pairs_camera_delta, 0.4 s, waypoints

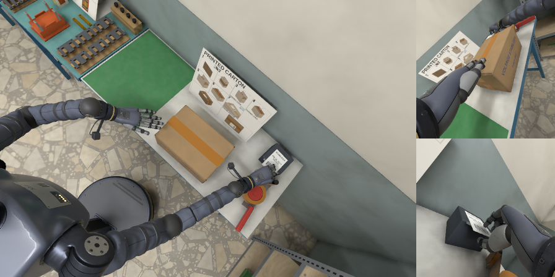R 294 145 1090, 55 -8 83, 72 -46 -52, 16, tips 15 25 124, 15 69 125, 6 44 74, -10 40 66, -21 39 59. L -299 -47 986, 12 27 95, -99 2 12, 28, tips 55 -104 74, 27 -144 97, 4 -150 106, -17 -142 101, -40 -123 85. Base. Camera 1969, 13 -28 -95

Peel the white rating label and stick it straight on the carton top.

R: position x=+0 y=-1 z=+0 rotation rx=+0.0 ry=-0.1 rz=-0.4 grip=-10 thumb thumb_x=+0 thumb_y=+7 thumb_z=+0 index index_x=+0 index_y=-7 index_z=+0 middle middle_x=+0 middle_y=+0 middle_z=+0 ring ring_x=+0 ring_y=+0 ring_z=+0 little little_x=+0 little_y=+0 little_z=+0 | L: position x=+0 y=+0 z=+0 grip=+1 thumb thumb_x=+0 thumb_y=+0 thumb_z=+0 index index_x=+0 index_y=+1 index_z=+1 middle middle_x=+0 middle_y=-3 middle_z=-4 ring ring_x=-1 ring_y=-3 ring_z=-4 little little_x=+0 little_y=+0 little_z=+0 | base forward=+0 left=+0 turn_left=+0.0
